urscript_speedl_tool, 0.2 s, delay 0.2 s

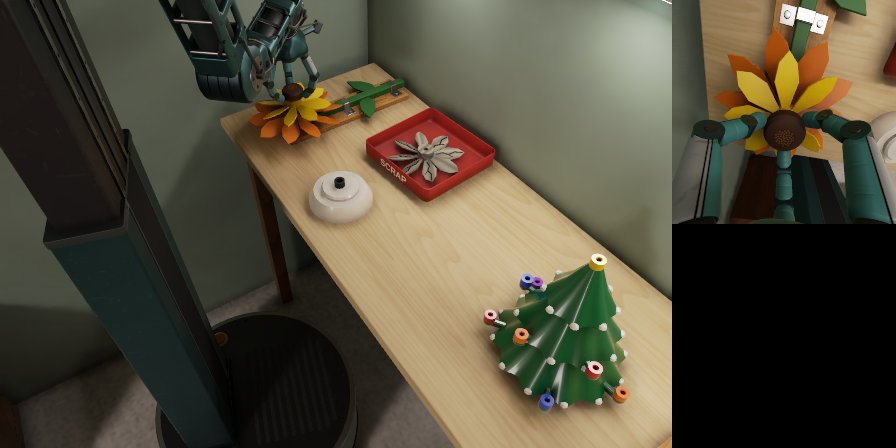R -140 690 1062, 0 100 0, 21 0 -98, 49, tips 0 -32 152, 28 16 152, -29 17 152. Base. Camera 805, -4 73 68, 100 6 0

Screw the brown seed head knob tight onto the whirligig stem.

speedl(in_tool([0.001, -0.001, 0.002, -0.01, 0.02, -2.08]), a=5)
rq_move(165)
set_thumb([0.000, -0.006, 0.000])
set_index([0.001, 0.006, 0.004])
set_middle([0.000, 0.000, 0.000])
set_base([0.000, 0.000, 0.00])
